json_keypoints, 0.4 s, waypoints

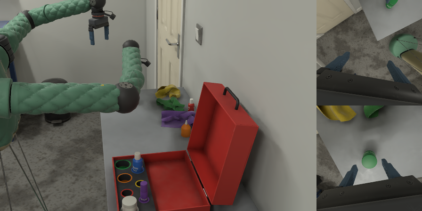R 687 330 86, 0 0 -100, 1 -100 0, 71. L 539 541 284, 0 0 -100, -64 -77 0, 110. Base. Camera 532 -1376 831, 15 88 -45, 99 -17 1
{"right": {"points": [686.9, 330.1, 205.7, 686.4, 375.1, 85.5, 686.9, 284.2, 85.8]}, "left": {"points": [539.1, 541.4, 403.6, 497.1, 491.5, 283.8, 580.5, 591.2, 283.5]}, "base": [0.0, 0.0, 0.000]}

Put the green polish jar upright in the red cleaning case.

{"right": {"points": [686.5, 329.4, 171.5, 686.1, 374.4, 51.3, 686.6, 283.5, 51.6]}, "left": {"points": [539.0, 541.6, 403.4, 496.8, 491.6, 283.6, 580.2, 591.3, 283.2]}, "base": [0.0, 0.1, 0.000]}
